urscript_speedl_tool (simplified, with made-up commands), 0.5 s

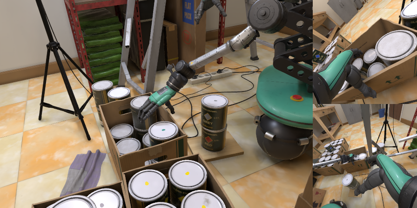R 226 249 1137, 4 65 -76, -100 8 2, 96, tips 15 -12 123, 21 106 124, 4 106 125, -13 107 122, -28 104 102. L -41 560 832, -11 99 -4, 92 12 37, 96, tips 15 25 115, 21 -119 116, 4 -119 117, -12 -120 113, -28 -116 93. Camera 791, -4 52 86, 100 8 0

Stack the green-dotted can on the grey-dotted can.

right: speedl(in_tool([0.001, 0.002, 0.001, 0.00, 0.00, 0.00]), a=5)
right: rq_move(0)
right: set_thumb([0.000, 0.000, 0.000])
right: set_index([0.000, 0.000, 0.000])
right: set_middle([0.000, 0.000, 0.000])
right: set_ring([0.000, 0.000, 0.000])
right: set_little([0.000, 0.000, 0.000])
left: speedl(in_tool([-0.071, -0.037, -0.144, -0.07, 0.02, 0.16]), a=5)
left: rq_move(0)
left: set_thumb([0.000, 0.006, -0.004])
left: set_index([0.000, -0.006, -0.004])
left: set_middle([0.000, -0.005, -0.004])
left: set_ring([0.000, -0.004, -0.004])
left: set_little([0.001, -0.005, -0.005])
